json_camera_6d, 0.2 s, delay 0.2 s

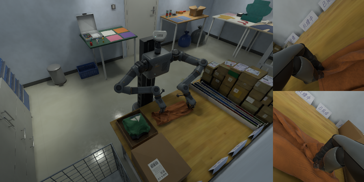R 248 191 1347, 5 79 61, 43 53 -73, 0, tips 16 40 124, 24 50 125, 6 51 126, -13 47 121. L 529 165 1390, 14 71 69, -62 -48 62, 0, tips 16 -37 124, 24 -51 125, 6 -50 124, -13 -48 121. Base. Camera 1103, 0 -73 -68
{"right": {"position": [0.248, 0.191, 1.347], "rotation": [0.899, -0.301, 0.318, 0.435, 0.528, -0.730], "gripper": 0.000, "thumb": [0.016, 0.040, 0.124], "index": [0.024, 0.050, 0.125], "middle": [0.006, 0.051, 0.126], "ring": [-0.013, 0.047, 0.121]}, "left": {"position": [0.529, 0.165, 1.390], "rotation": [-0.775, 0.515, -0.367, -0.616, -0.482, 0.624], "gripper": 0.000, "thumb": [0.016, -0.037, 0.124], "index": [0.024, -0.051, 0.125], "middle": [0.006, -0.050, 0.124], "ring": [-0.013, -0.048, 0.121]}, "base": [0.000, 0.000, 0.000]}

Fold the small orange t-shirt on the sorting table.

{"right": {"position": [0.247, 0.191, 1.348], "rotation": [0.899, -0.300, 0.318, 0.434, 0.528, -0.730], "gripper": 0.020, "thumb": [0.017, 0.025, 0.123], "index": [0.025, 0.066, 0.125], "middle": [0.006, 0.066, 0.124], "ring": [-0.015, 0.071, 0.122]}, "left": {"position": [0.530, 0.163, 1.392], "rotation": [-0.774, 0.515, -0.367, -0.616, -0.482, 0.623], "gripper": 0.020, "thumb": [0.017, -0.025, 0.123], "index": [0.025, -0.065, 0.125], "middle": [0.006, -0.066, 0.124], "ring": [-0.015, -0.071, 0.122]}, "base": [0.000, 0.000, 0.000]}
